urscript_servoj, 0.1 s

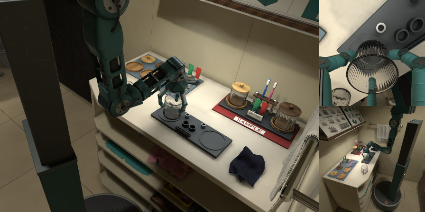R joints -10 -1 107 18 -70 152, 421 94 82, 0 0 -100, -80 -60 0, 76, tips 0 -45 152, 40 23 152, -41 24 152. Torso joints 833. Base. Camera -155 -635 821, 44 64 -63, 86 -51 8
servoj([-0.1739, -0.0234, 1.8681, 0.3212, -1.2187, 2.6567])
rq_move(124)
set_thumb([0.000, -0.045, 0.152])
set_index([0.040, 0.023, 0.152])
set_middle([-0.041, 0.024, 0.152])
set_torso([0.833])
set_base([0.000, 0.000, 0.0000])

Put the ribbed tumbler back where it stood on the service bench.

servoj([-0.2220, 0.0218, 1.8695, 0.3135, -1.2333, 2.6769])
rq_move(150)
set_thumb([0.000, -0.029, 0.148])
set_index([0.019, 0.011, 0.146])
set_middle([-0.020, 0.011, 0.146])
set_base([0.000, 0.000, 0.0001])
